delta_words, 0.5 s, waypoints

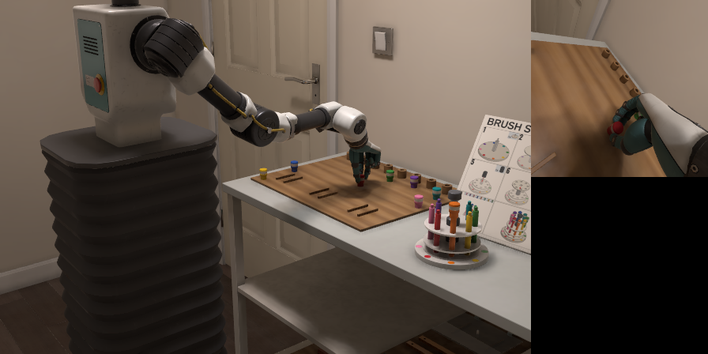R 260 653 1909, 2 100 3, 50 -3 86, 20, tips 15 30 124, 24 64 125, 6 65 125, -10 40 66, -21 39 59. Base. Camera 691, -1 32 95, 100 3 0

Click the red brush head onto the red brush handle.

R right 2 up 24 near 7 tipaway 0 close 19t503523492i498490497m500490496r500500497l501500497 B500500500
